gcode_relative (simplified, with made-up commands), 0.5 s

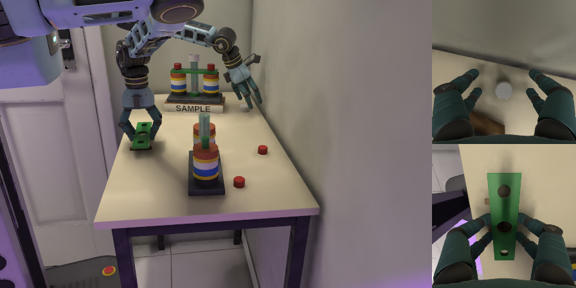R 298 -3 37, 0 0 -100, 97 -22 0, 36, tips 18 -26 130, 19 27 131, -19 27 131, -19 -26 131. L 694 150 46, 42 -2 -91, -3 -100 0, 80, tips 19 48 131, 19 -49 131, -19 -48 131, -19 49 131. Base. Camera 201 -882 424, 30 85 -44, 94 -34 0

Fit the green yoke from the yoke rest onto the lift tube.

T1 G91 G1 X44.1 Y-80.9 Z75.7 A-0.2 B0.0 C-1.2 S21.6
T2 G91 G1 X0.0 Y-0.5 Z0.1 A0.0 B0.0 C0.0 S80.0
